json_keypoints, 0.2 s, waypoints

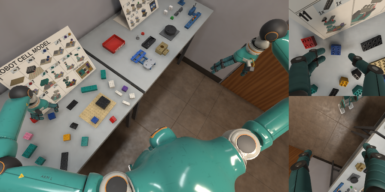R 333 -383 344, 1 0 -100, 40 92 0, 126, tips 0 -75 146, 12 74 147, -12 74 147. L 485 502 56, 0 -1 -100, 15 -99 1, 58, tips 0 38 145, 12 -37 147, -12 -37 146. Base. Camera 96 189 875, 38 -24 -89, -32 -94 12
{"right": {"points": [332.3, -383.0, 464.1, 304.0, -449.9, 343.9, 362.7, -316.2, 344.3], "thumb": [0.0, -74.9, 145.6], "index": [11.5, 73.6, 146.7], "middle": [-11.5, 73.6, 146.7]}, "left": {"points": [484.2, 502.5, 176.0, 490.3, 462.8, 56.4, 478.8, 540.3, 55.7], "thumb": [0.0, 38.0, 145.0], "index": [11.5, -37.4, 146.5], "middle": [-11.5, -37.5, 146.4]}, "base": [0.0, 0.0, 0.000]}

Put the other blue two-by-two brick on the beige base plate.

{"right": {"points": [332.3, -382.1, 464.2, 304.2, -449.5, 344.2, 362.8, -315.6, 344.3]}, "left": {"points": [483.7, 505.2, 147.5, 489.2, 471.3, 27.7, 479.0, 537.7, 27.2], "thumb": [0.0, 32.0, 145.0], "index": [11.5, -30.8, 146.6], "middle": [-11.5, -30.8, 146.5]}, "base": [-0.2, 0.0, 0.000]}
